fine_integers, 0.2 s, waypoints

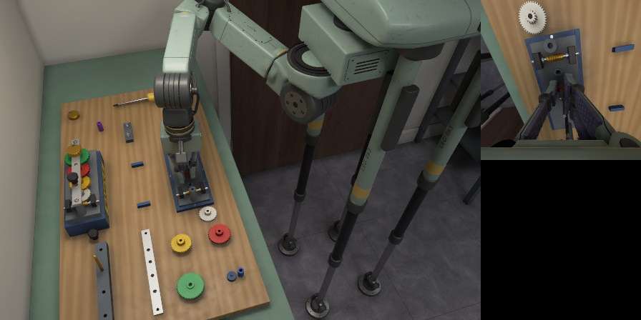R 549 30 56, -1 0 -100, 98 -22 -1, 11. Base. Camera 634 658 791, -22 -63 -74, -95 33 1
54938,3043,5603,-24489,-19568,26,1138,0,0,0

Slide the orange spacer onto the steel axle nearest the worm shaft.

54938,3043,5303,-24554,-19621,-48,1859,-43,-38,0
